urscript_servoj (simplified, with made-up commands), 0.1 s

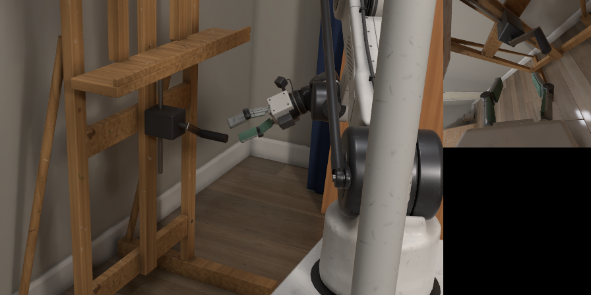R joints 63 64 138 62 91 -38, 575 -596 651, 78 41 -47, -5 -72 -70, 67. Torso joints 106. Camera -208 948 1284, 44 -82 -37, -87 -48 3
servoj([1.1051, 1.1229, 2.4051, 1.0817, 1.5834, -0.6680])
rq_move(118)
set_torso([0.106])

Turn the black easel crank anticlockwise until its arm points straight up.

servoj([1.1285, 1.2915, 2.3621, 1.2025, 1.5650, -0.6385])
